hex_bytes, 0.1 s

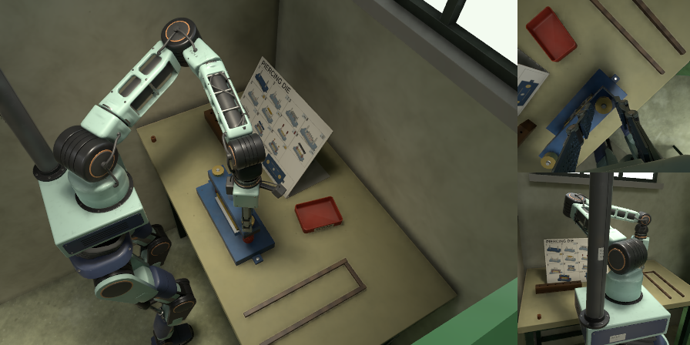R -13 940 551, 1 100 0, -6 0 -100, 46. Base. Camera 1099, 1 80 60, 100 -2 0

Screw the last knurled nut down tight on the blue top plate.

803802759800800800AA0800800800
